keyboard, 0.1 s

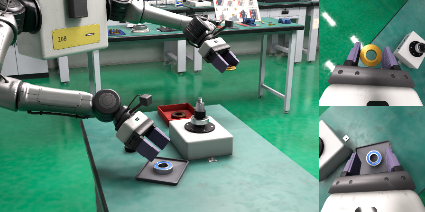R -11 454 985, 76 57 -30, -37 0 -93, 64. L 227 333 1376, 59 60 -53, -67 0 -74, 55. Base. Camera 521, -1 33 95, 100 2 0

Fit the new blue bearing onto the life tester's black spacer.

R> d3 f7 s2 z4 L> x10
